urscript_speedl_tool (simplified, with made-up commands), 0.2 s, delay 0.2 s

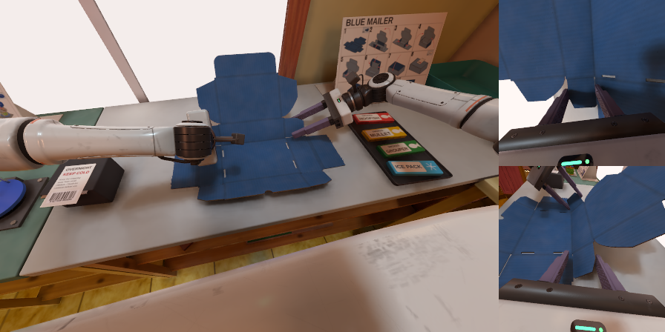R 161 397 462, -82 57 1, 2 0 100, 65. L -131 387 404, -11 66 74, 15 75 -65, 64. Base. Head -14 54. Camera 428, 0 81 59, 100 0 0

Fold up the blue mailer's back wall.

right: speedl(in_tool([0.041, -0.011, 0.047, 0.87, -0.11, 0.60]), a=5)
right: rq_move(248)
left: speedl(in_tool([0.000, 0.000, 0.000, 0.00, 0.00, 0.00]), a=5)
left: rq_move(144)
set_base([0.000, 0.000, 0.00])
set_head([0.00, 0.00])
